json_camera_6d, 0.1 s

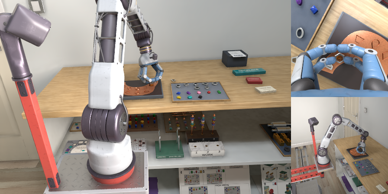R 37 -72 1199, 22 96 15, -86 27 -43, 0, tips 18 -12 127, 18 3 125, -18 17 131, -18 -17 132. Base. Camera 518, -5 -89 -45
{"arm": {"position": [0.037, -0.072, 1.199], "rotation": [0.457, 0.037, -0.888, -0.861, 0.268, -0.432], "gripper": 0.000, "thumb": [0.018, -0.012, 0.127], "index": [0.018, 0.003, 0.125], "middle": [-0.018, 0.017, 0.131], "ring": [-0.018, -0.017, 0.132]}, "base": [0.000, 0.000, 0.000]}

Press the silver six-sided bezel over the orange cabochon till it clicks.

{"arm": {"position": [0.037, -0.072, 1.199], "rotation": [0.455, 0.038, -0.890, -0.863, 0.266, -0.430], "gripper": 0.000, "thumb": [0.018, -0.012, 0.127], "index": [0.018, 0.002, 0.125], "middle": [-0.018, 0.002, 0.123], "ring": [-0.018, -0.002, 0.124]}, "base": [0.000, 0.000, 0.000]}
